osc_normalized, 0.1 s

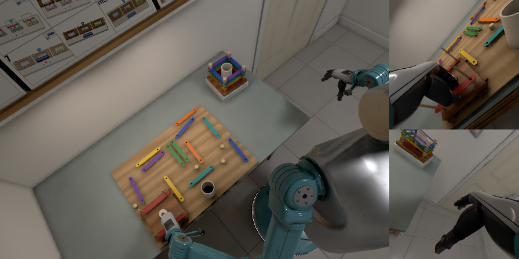R 414 -227 168, 0 0 -100, 100 0 0, 96, tips 15 -12 123, 21 106 124, 4 106 125. L 123 633 57, 2 7 -100, -94 -34 -4, 17, tips 15 -30 124, 21 -62 125, 4 -63 126. Base. Camera -4 452 1070, 45 -4 -89, -31 -94 -12

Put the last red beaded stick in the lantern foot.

[0.000, 0.000, 0.000, 0.000, 0.000, 0.000, -1.00, 0.000, 0.000, 0.000, 0.000, 0.000, 0.000, 0.000, 0.000, 0.000, 0.017, -0.015, 0.116, 0.000, 0.000, -0.027, 0.54, 0.000, 0.009, 0.000, 0.000, -0.010, 0.000, 0.000, -0.012, 0.000, 0.000, 0.000, 0.000]
